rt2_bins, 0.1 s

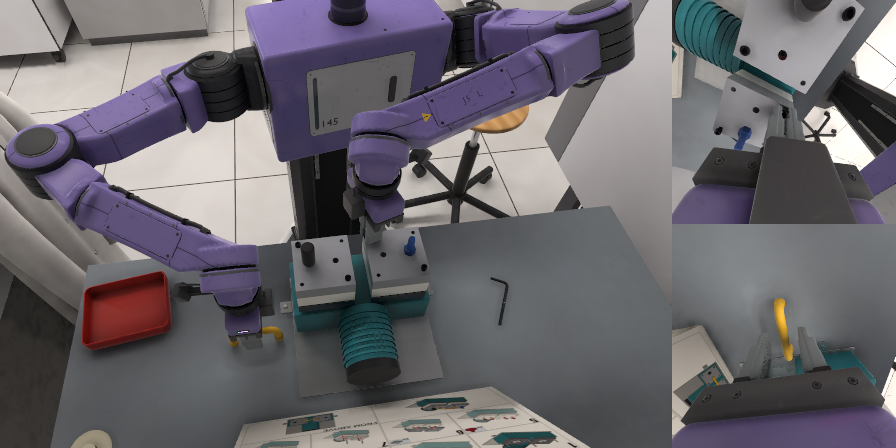R 427 -291 59, 0 0 -100, -99 17 0, 39. L 366 -60 170, 0 0 -100, -99 -15 0, 8. Base. Camera 770 -243 807, -56 17 -81, 30 95 -1

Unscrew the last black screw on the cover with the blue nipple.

0 128 128 128 128 128 128 148 128 128 128 128 128 174 255 128 128 128
